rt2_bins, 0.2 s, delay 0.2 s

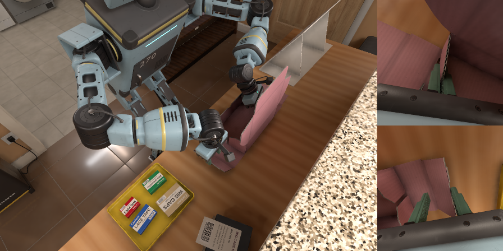R 563 -195 866, 0 9 -100, 0 -100 -9, 44. L 583 134 822, 54 15 -83, 26 -97 0, 3. Base. Camera 791 -519 1590, -43 41 -80, 76 65 -7

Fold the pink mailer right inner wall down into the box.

0 128 136 131 128 128 128 162 128 128 128 128 128 128 246 128 128 128
